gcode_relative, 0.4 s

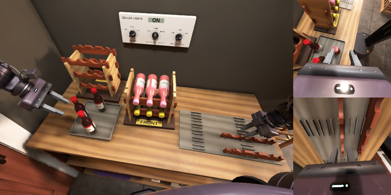R 323 -568 89, 12 32 -94, -95 32 -1, 27. L 512 245 285, -11 -58 -81, -98 19 0, 48. Base. Head -12 50. Camera 130 -18 728, 63 -13 -77, -21 -98 0

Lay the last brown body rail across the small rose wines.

T1 G91 G1 X-4.5 Y-8.2 Z-6.2 A0.2 B0.6 C-1.9 S27.5
